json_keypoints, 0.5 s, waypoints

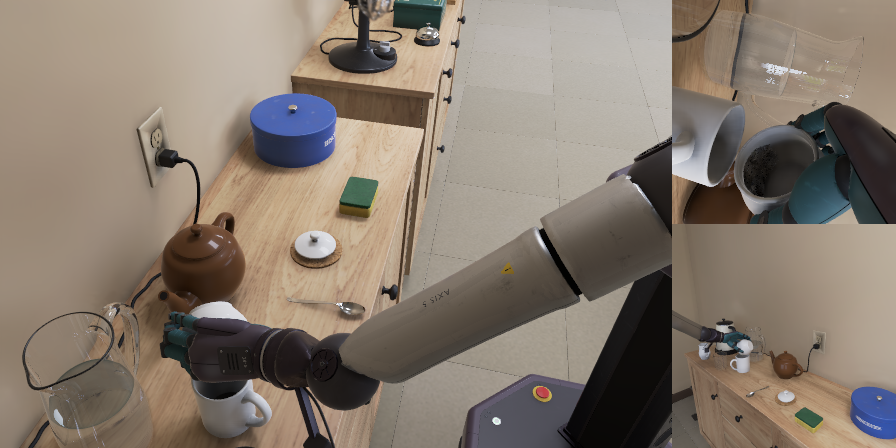R 711 -204 150, -17 -86 -48, 97 -22 5, 82, tips 16 -1 125, 21 99 126, 4 94 126, -12 93 122, -27 93 108. Camera 821 297 750, -39 -66 -64, -86 50 0
{"arm": {"points": [731.3, -101.3, 207.6, 660.9, -193.1, 147.2, 760.7, -215.7, 152.2], "thumb": [16.1, -1.2, 124.6], "index": [21.0, 98.6, 126.4], "middle": [3.6, 93.7, 125.7], "ring": [-12.1, 93.3, 121.9], "little": [-27.5, 93.4, 107.7]}}

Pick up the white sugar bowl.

{"arm": {"points": [726.6, -82.6, 186.5, 670.7, -191.3, 149.2, 757.4, -202.0, 153.1], "thumb": [16.9, 29.8, 123.6], "index": [20.6, 88.9, 128.4], "middle": [3.8, 83.9, 125.1], "ring": [-12.1, 93.1, 121.9], "little": [-27.8, 94.8, 106.9]}}
